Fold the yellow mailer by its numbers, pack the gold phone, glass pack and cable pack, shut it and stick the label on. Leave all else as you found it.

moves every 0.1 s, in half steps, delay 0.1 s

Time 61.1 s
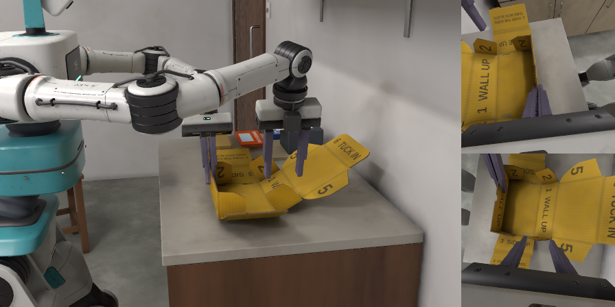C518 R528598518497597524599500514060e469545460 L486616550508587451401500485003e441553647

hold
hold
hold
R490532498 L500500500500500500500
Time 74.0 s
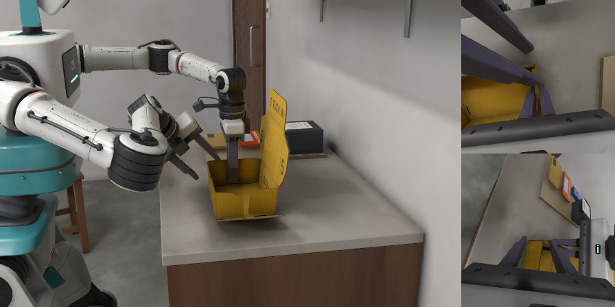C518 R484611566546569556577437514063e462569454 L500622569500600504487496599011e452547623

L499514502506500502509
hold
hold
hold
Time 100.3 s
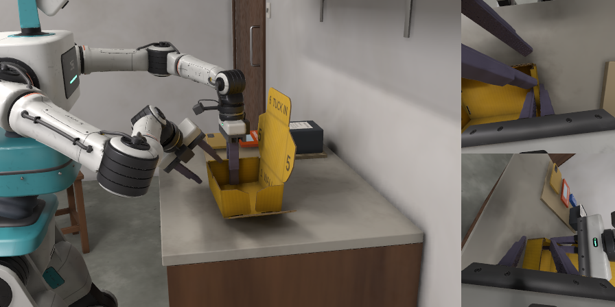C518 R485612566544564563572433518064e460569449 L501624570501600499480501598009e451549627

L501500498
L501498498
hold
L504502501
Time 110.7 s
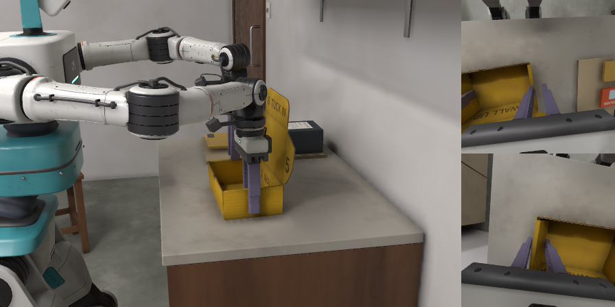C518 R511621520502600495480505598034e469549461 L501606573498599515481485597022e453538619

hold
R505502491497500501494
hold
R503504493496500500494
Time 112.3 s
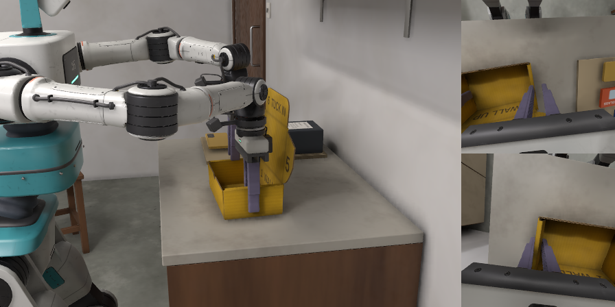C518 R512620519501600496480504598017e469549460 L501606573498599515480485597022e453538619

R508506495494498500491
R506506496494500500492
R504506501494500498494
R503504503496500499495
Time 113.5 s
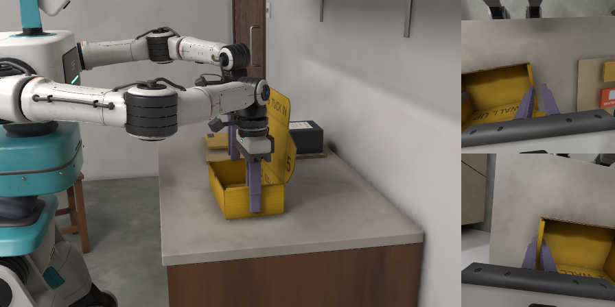C518 R513620519501600497479503598010e469549460 L502604574497599515480485597022e453538619

R504506500494500500500 L511440489495500492500
L515446484490502486500
R499510497 L521456478486502480500
R499516497 L527460474482500478500
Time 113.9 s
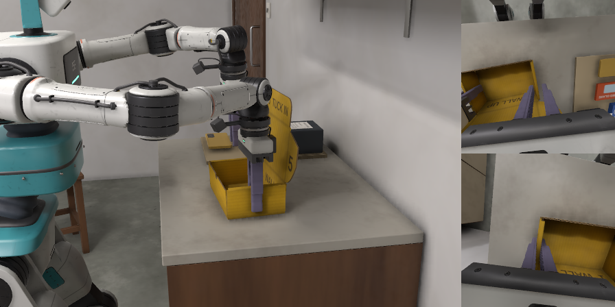C518 R514620519501600497478503598010e469549460 L505594570507599508480493598022e451532622

R499518497 L528460470481500478500
R499522497 L530464471483500477500
L532468467483500477500
L534470466482502478500
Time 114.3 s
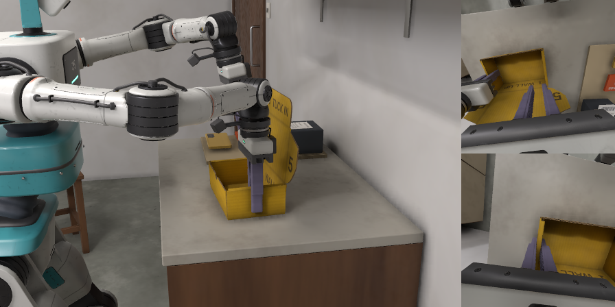C518 R514620519501600497478503598010e469549461 L510585563524597495480510598022e450530626

L537472465482502478500e496496511
L540476466483500477500e496496511
L551486485492498476500
L562496506501498475500
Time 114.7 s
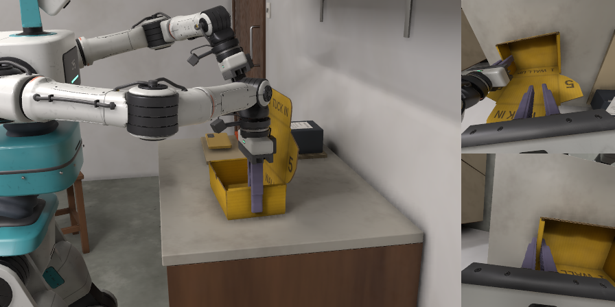C518 R514620519501600497478503598010e469549461 L519580557541590486483523596022e449529628

L572506514504498472500
L573516517505496470500
L571526516506496472500
L567534515505498474500
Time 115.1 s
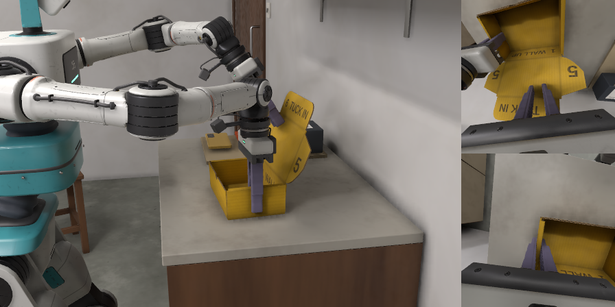C518 R514620519501600497478503598010e469549461 L534582560559580490486522596022e450532628

L555534512504498478500
L533530510500494483538
L482518502483484494500
L431510496466472506500
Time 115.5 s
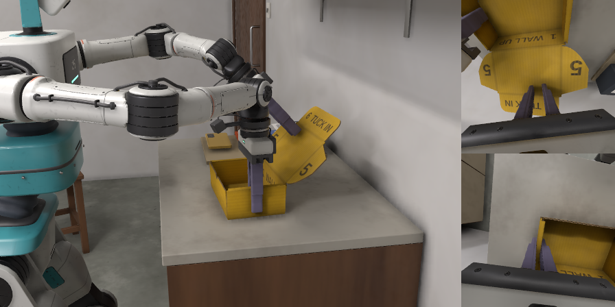C518 R514621519501600497479503598010e469549461 L537588562569572491480531593022e450537629

R500522496492500499500 L409506492456468514500
L407504491456468515500
L408502489456466515500
L408506483456466515500
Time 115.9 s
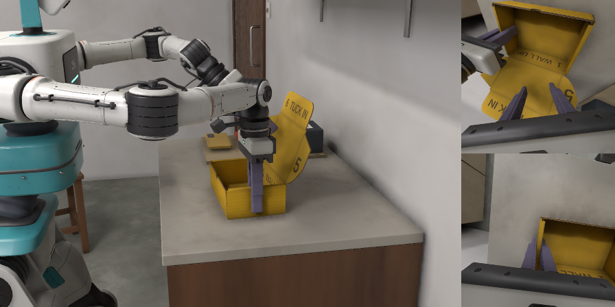C518 R514621519501600497479503598010e469549461 L516588560565574483455556570060e445540640

L412514471454466515500
L417524460454466515500
L421528453456468515500
L428530447456468515500
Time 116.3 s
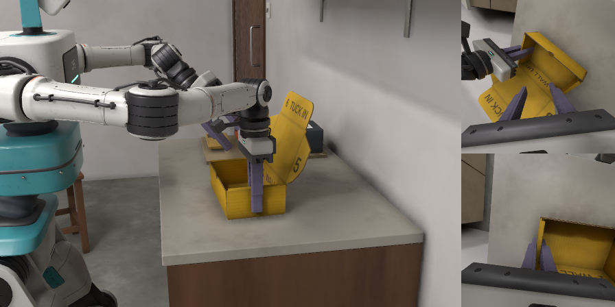C518 R514621519501600497479503598010e469549461 L498592551563573474436568535060e444549643

L437530440458468516500
L449528430460468515500
L471522419467472515500
L489520410472478517500
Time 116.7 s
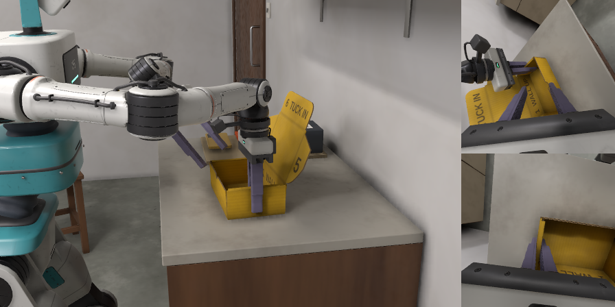C518 R514621519501600497479503598010e469549461 L488597534562572467424565500060e447560633

L507526413477484515500
L524534419483488511500
L541546436492494505500
L549556454497498501500
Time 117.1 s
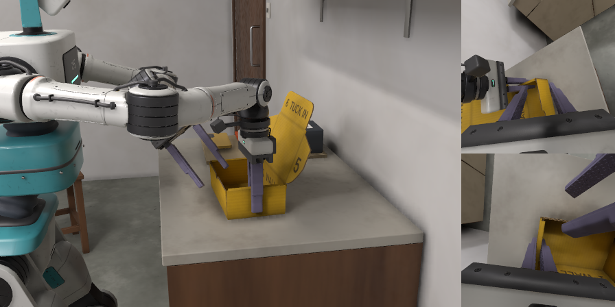C518 R514621519501600497479503598010e469549461 L494606518559573465420559487060e450567618

L534550477
L515540495
L505536504
L502544507
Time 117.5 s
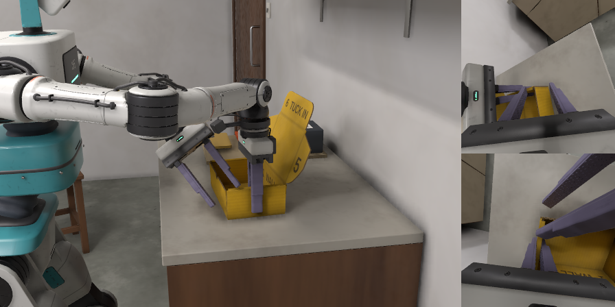C518 R514621519501600497479503598010e469549461 L497611516561571464422561487062e449571615

L505550510
L507554511
L508558512
L510564512
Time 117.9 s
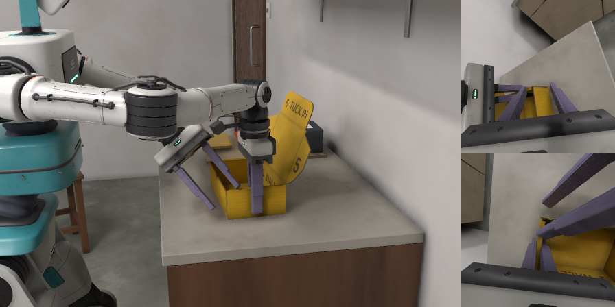C518 R514621519501600497479503598010e469549461 L497612516565566462425565486064e448573616

L512570513507498515507
L512574513507498520500
L511574515
hold
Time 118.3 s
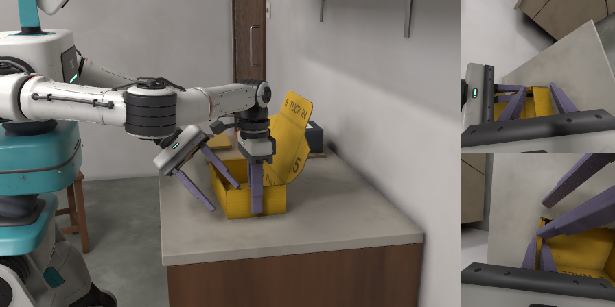C518 R514621519501600497479503598010e469549461 L497612516566564461427566485065e447574617

hold
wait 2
R498514495494500500512
R500512496
hold
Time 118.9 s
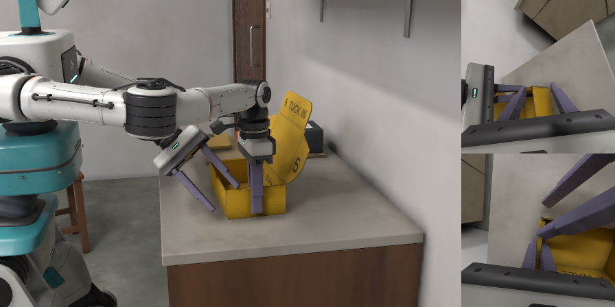C518 R514621519502600497479503598010e469549461 L497612516566564461427567485065e447574617

hold
hold
R506504500 L512574519
R506504500497500501500
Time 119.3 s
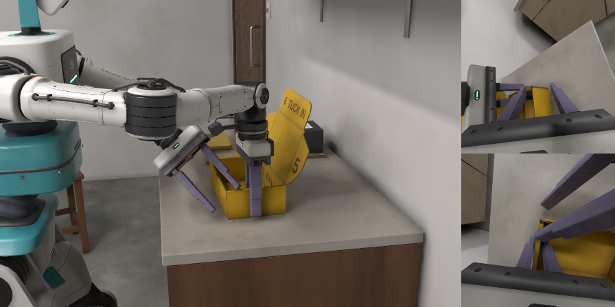C518 R513622519502600495479506598022e469549461 L497612515566564460427567486065e447574617

hold
hold
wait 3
R507510498
R510510497
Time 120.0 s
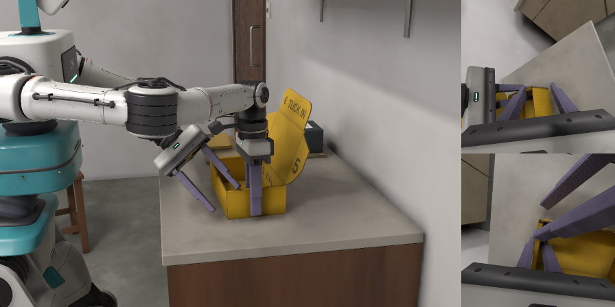C518 R513622519502600494479506598022e469549462 L497612515566564460427567486066e447574617

hold
hold
hold
L506556519
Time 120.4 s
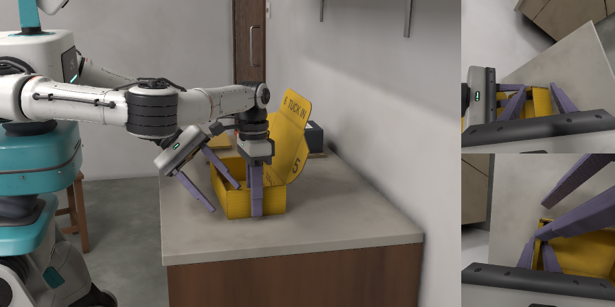C518 R513622519502600494479506598022e469549462 L497612516566564461427566486066e447574617

L500538517
L501524509
R503504499 L502510507
L502496505
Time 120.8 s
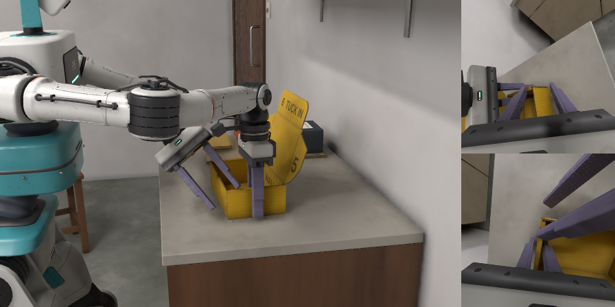C518 R514623518501600494479506598022e469549462 L497611516561570463422561487062e449571615

L498478506504500508524
L476454523504500508500
L451440546507498511500
L456448573508496514500
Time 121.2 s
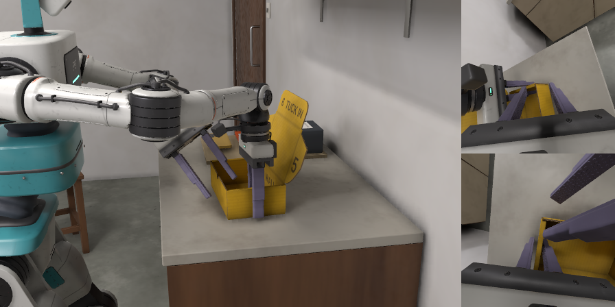C518 R514623518501600494479506598022e469549462 L490601523556576467417555488066e450565618

R500496500 L473466595508498514500
R502464501 L488478607508498514500
R502428501 L495484609508498514500
R501412498 L500486609509498516500
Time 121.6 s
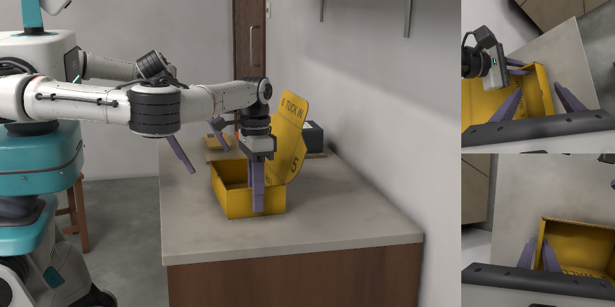C518 R514612518501600494479506598022e469546461 L488596546548583472412547489086e446560634

R500414496500502500533 L502488610509498516500
R505432487502508501500 L500486609508498514500
R507450481503518503500 L500488609508498514500
R508468479503528503500 L500490607508496514500
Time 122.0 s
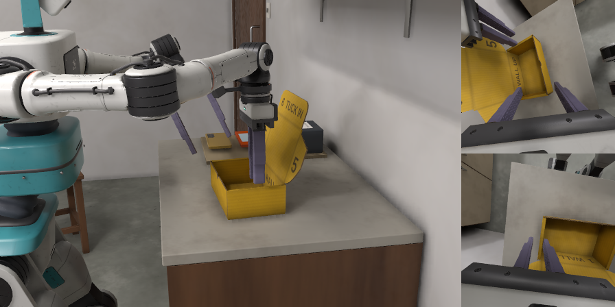C518 R515599516500600496485504599049e469539460 L488593567540588477408539490086e437556650

R507482481503534503500 L500490607508496514500
R508488479505538504500 L500494609508498514500
R507488477507538505500 L500500609508498514500
R507490475506538502500 L502504608508496514500
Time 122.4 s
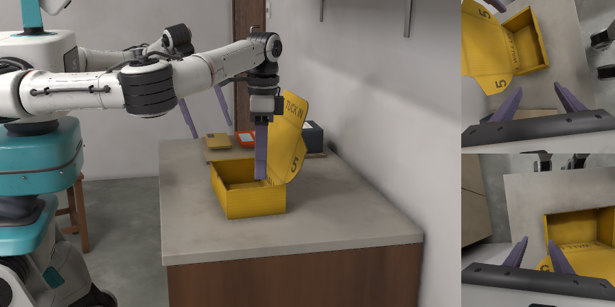C518 R516595511497600500513501599055e468538457 L488592591532593482405530490086e427553662

R509490476506536502500 L502506608508496514500
R509492476505536504500e490490481 L502506608508498514500
R510492474505538504500e490490481 L502506608508498514500
R510492474505538504500e490498481 L502506608508498514500
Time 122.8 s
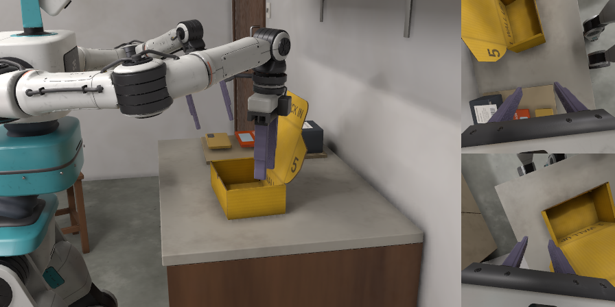C518 R518593506495600505540498591055e466537453 L488593614522597487403521490086e419552668

R508492473505536504500e492502482 L500506607508498514500
R507492475506536502500 L500506609510496512500
R510492474506536502500 L502506610510496512500
R510492474507536505500 L502510608508498514500
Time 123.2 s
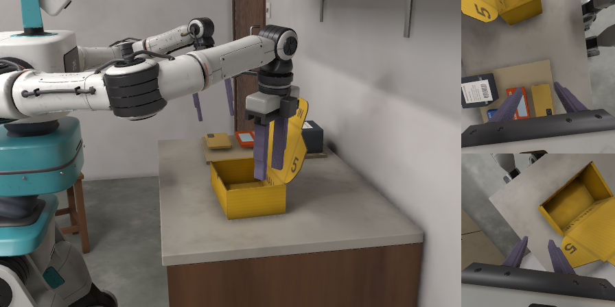C518 R521591499495599511567495574055e464537449 L488594641511599494401510489086e414550671

R510490474507538505500 L503518601508498514500
R509492476505538504500 L502548574510496514500
R509492476504534501500 L502574541510496514500
R506496485504520501500 L500556517
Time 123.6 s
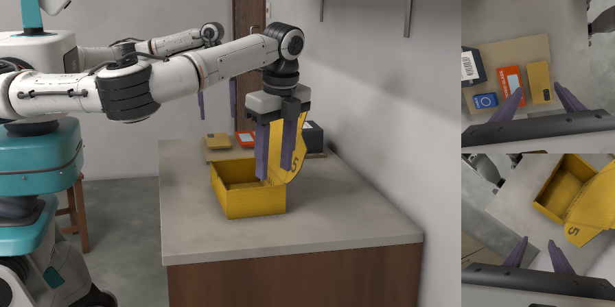C518 R523589494496599517584494554055e462537445 L489606655500600499401500487086e416551670

L500520504504500501500
R498500499
hold
hold
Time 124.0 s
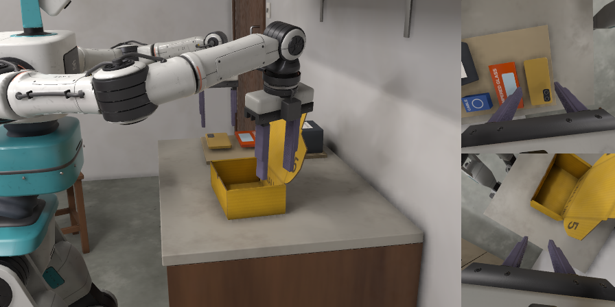C518 R522589494496598517584494553055e462537444 L489606655500600500401500487086e416552670

R500500500 L500500500
R498498499 L498498499
R496496500 L496496499
R495494502 L496496499
R497496501
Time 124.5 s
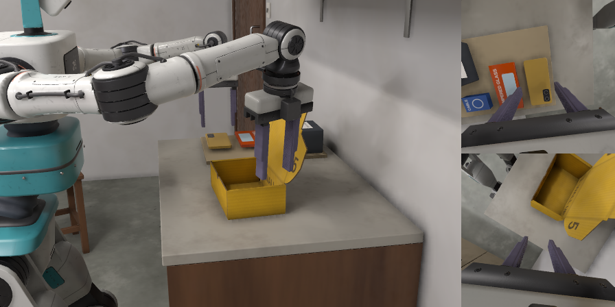C518 R522589494496598517584494553055e461537444 L488606655500600500401500487086e416552670

hold
L500500500
hold
L500506500
L500528500
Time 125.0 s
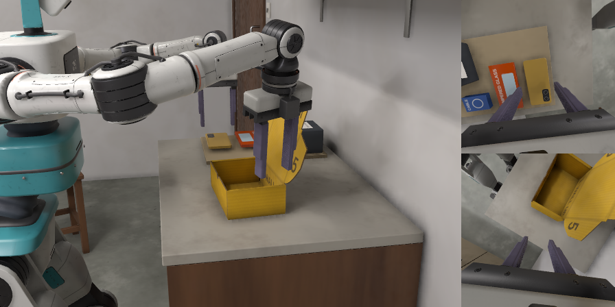C518 R522588494496598517584494553055e461537444 L488606655500600500401500487086e416552670

L499548502
L499552502
L502546501
L500534500
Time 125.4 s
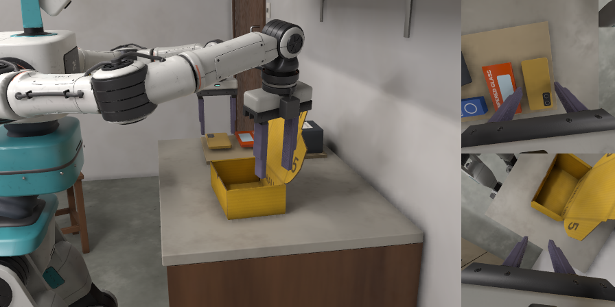C518 R522588494496598517584494553055e461537444 L488615655500600500401500487086e415556670

L500522500
L500510500
hold
L500500500500500500496
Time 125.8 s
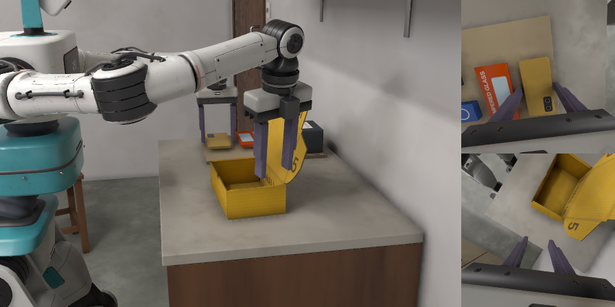C518 R522588494496598517584494553055e461537444 L488619655500600500401500487086e415557670

hold
L500500500500500500496
hold
L500500500500500500496
hold
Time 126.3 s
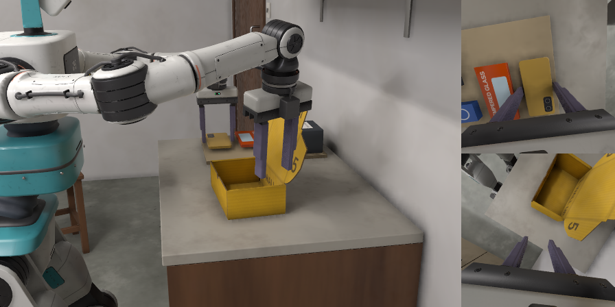C518 R522588494496598517584494553055e461537444 L488619655500600500401500487078e415557670

L500500500500500500496
hold
L500500500500500500496
hold
L500500500500500500496
hold
L500500500500500500505
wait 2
L500488500
